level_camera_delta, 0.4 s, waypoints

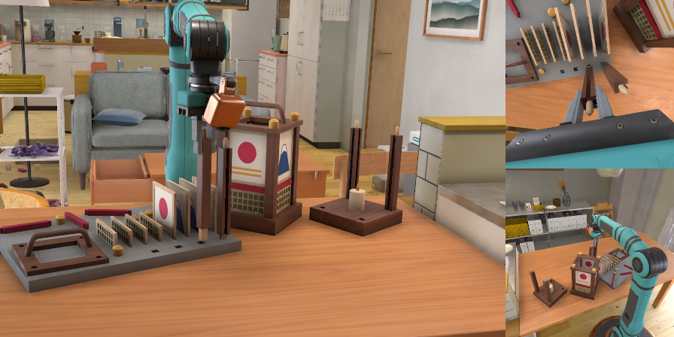R -93 279 1325, 0 100 0, 81 0 58, 22. Camera 519, 1 24 97, 100 -3 0

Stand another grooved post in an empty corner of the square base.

R588472476500496500478
